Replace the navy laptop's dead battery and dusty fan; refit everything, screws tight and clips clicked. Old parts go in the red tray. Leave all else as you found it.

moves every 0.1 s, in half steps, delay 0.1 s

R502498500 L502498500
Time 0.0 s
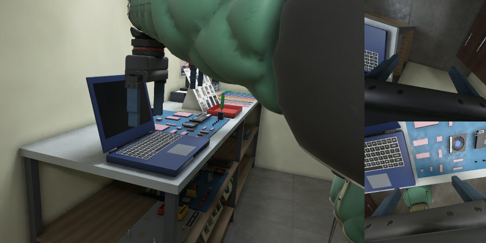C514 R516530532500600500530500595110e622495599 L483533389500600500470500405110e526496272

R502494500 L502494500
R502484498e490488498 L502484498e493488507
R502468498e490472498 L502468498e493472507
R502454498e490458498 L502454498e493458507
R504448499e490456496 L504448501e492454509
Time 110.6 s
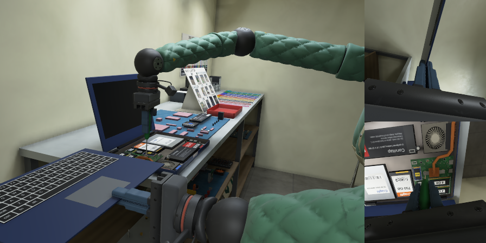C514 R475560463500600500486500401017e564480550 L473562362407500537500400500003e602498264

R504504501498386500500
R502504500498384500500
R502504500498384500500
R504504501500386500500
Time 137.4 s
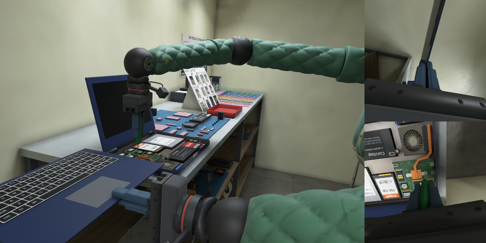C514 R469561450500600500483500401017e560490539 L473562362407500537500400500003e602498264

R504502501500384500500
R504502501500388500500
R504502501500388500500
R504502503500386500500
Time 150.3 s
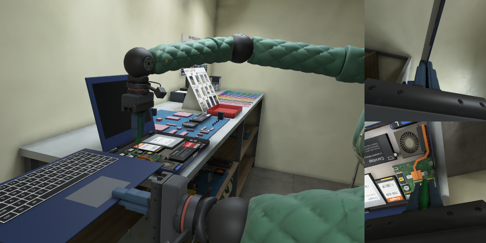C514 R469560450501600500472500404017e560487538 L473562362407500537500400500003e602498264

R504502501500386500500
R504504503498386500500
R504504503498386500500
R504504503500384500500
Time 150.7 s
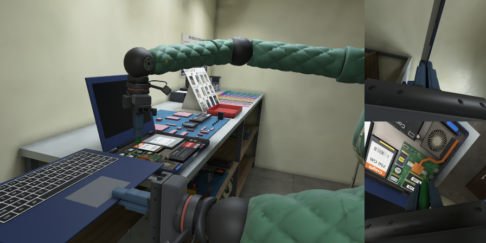C514 R469560450500600500550500413017e560490539 L473562362407500537500400500003e602498264

R504504501500386500500
R504504501500388500500
R504504501500386500500
R504504501500386500500
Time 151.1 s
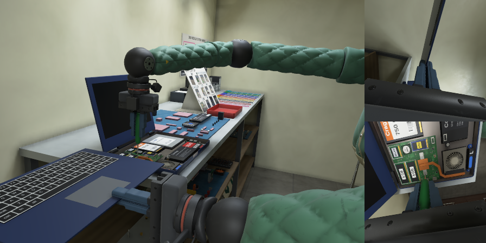C514 R470560450500600500597500476017e560492539 L473562362407500537500400500003e602498264

R504504503500386498500
R504504503500386498500
R504504503500384500500
R504504503500386500500
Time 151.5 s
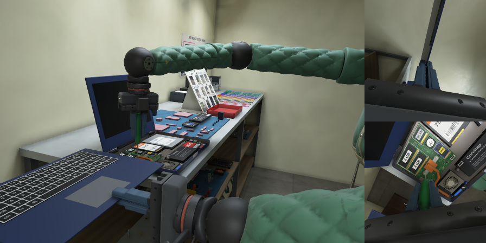C514 R470560450500600500584500554017e560494539 L473562362407500537500400500003e602498264

R504504503500386500500
R504504503500386500500
R504504503500384500500
R502504502500386498500
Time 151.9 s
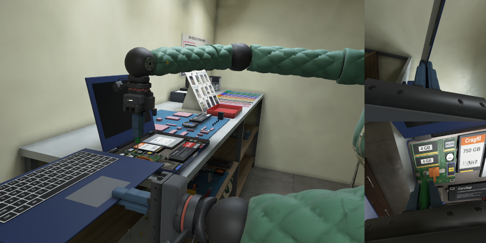C514 R470560450499600500520500598017e560496540 L473562362407500537500400500003e602498264

R502504502500386498500
R504504503500394500500
R504504503500432502500
hold
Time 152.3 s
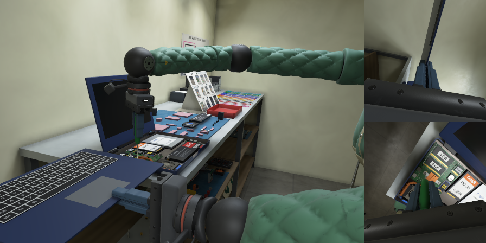C514 R470560450500600500447500585017e560497540 L473562362407500537500400500003e602498264

R504504503502494500500
hold
hold
R504498503
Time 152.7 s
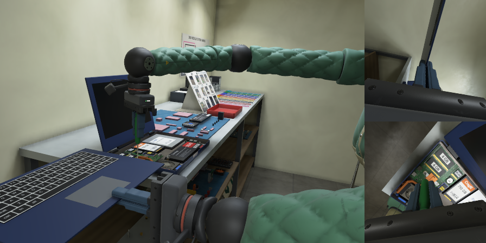C514 R470560450500600500442500582017e560497540 L473562362407500537500400500003e602498264

R504494503500506500500
R504492503500544500500
R504492501500586500500
R504494501500608500500
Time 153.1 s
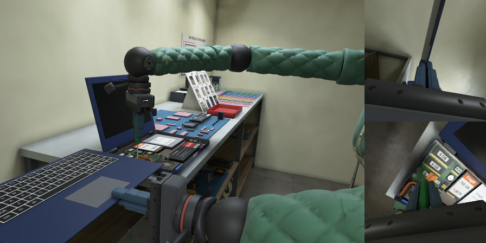C514 R470560450500600500460500592017e560497540 L473562362407500537500400500003e602498264

R504496501500612500500e494500479
R502496500500614500500 Le487508504
R502496500500614502500
R504498501500612502500e495500481
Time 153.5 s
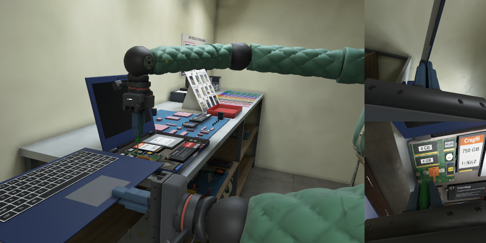C514 R470560450500600500539500592017e560495540 L473562362407500537500400500003e602498264

R504492503500610500500
R502496502500612500500
R502498500500612500500
R502498500500612500500
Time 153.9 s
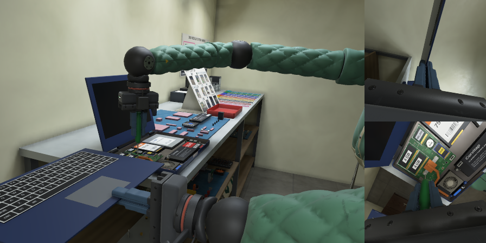C514 R469560450500600500593500536017e560493539 L473562362407500537500400500003e603499264

R504496501500610502500
R504496501500614502500
R504496501500612500500
R502496502500612500500
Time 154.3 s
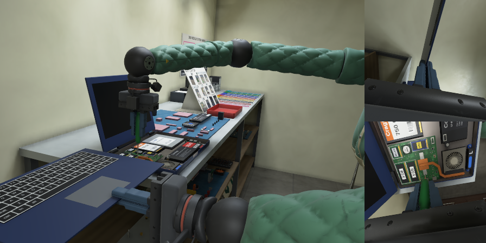C514 R470560450500600500591500458017e560492539 L473562362407500537500400500003e603499264

R502496500500614500500
R504496501500610500500
R504496501500610500500
R502496502500612502500
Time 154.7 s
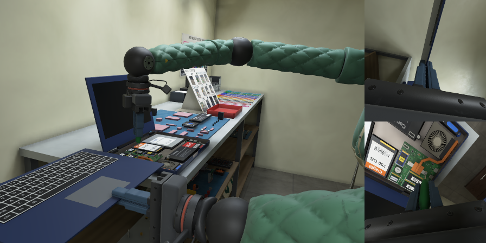C514 R470560450501600500533500405017e560490539 L473562362407500537500400500003e603499264

R502496502500614500500
R504496503500612500500
R504496501500614500500
R504496501500612500500e494484475
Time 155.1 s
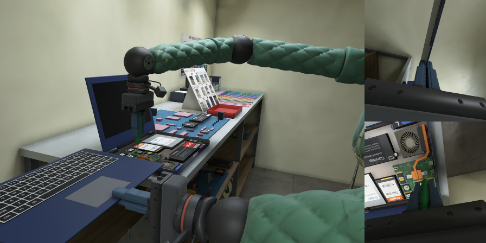C514 R469560450500600500453500412017e560488539 L473562362407500537500400500003e603499264

R504496501500612500500
R502494500500616500500e497478473
R504498501500614500500
R502494502500614500500e498464465
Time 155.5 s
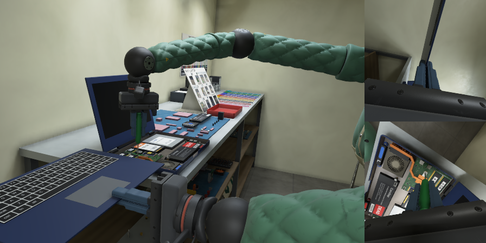C514 R469560450500600500404500473017e560483537 L473562362407500537500400500003e602498264

R504498503500616500500e500448455
R504496503500592500500
R504502501500546500500
R502506502500488500500
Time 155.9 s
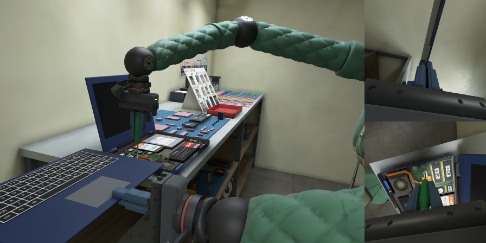C514 R470560450500600500409500542017e561472533 L473562362407500537500400500003e602498264

R502504502500430500500
R504504501500396500500e489560502
R504504501500384500500e489592514
R504502503500384500500e488588508
